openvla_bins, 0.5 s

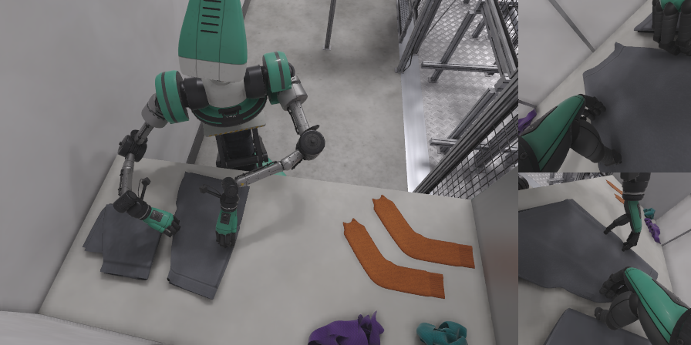R -356 209 1154, -2 50 87, 97 23 -11, 26, tips 15 27 124, 21 68 126, 4 68 125, -13 68 122, -27 68 109. L -128 233 1138, 8 50 86, 26 -85 46, 81, tips 15 1 125, 21 -95 125, 4 -95 125, -13 -89 122, -28 -91 109. Base. Camera 1950, -8 -49 -87

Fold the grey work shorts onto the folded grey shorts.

130 116 117 131 172 167 224 128 110 128 128 146 128 128 146 128 128 147 128 128 147 125 128 128 128 128 128 128 213 128 128 128 128 128 128 128 128 128 128 128 128 128 128 128 128 128 128
